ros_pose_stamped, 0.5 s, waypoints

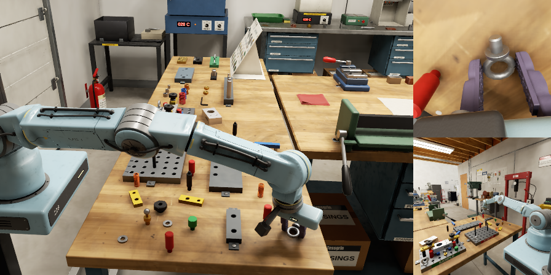R 791 -106 3, 13 21 -97, 86 -52 0, 33. Base. Camera 617 -812 600, -4 89 -45, 100 5 2
pose: {position: {x: 0.7915, y: -0.1060, z: 0.0027}, orientation: {x: -0.863, y: -0.488, z: -0.112, w: 0.060}}
gripper: {position: 0.0333}
base: {forward: 0.0000, left: 0.0000, turn_left: 0.000}

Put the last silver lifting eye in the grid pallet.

pose: {position: {x: 0.7842, y: -0.1016, z: 0.0621}, orientation: {x: -0.900, y: -0.419, z: -0.108, w: 0.049}}
gripper: {position: 0.0299}
base: {forward: 0.0000, left: -0.0001, turn_left: 0.000}
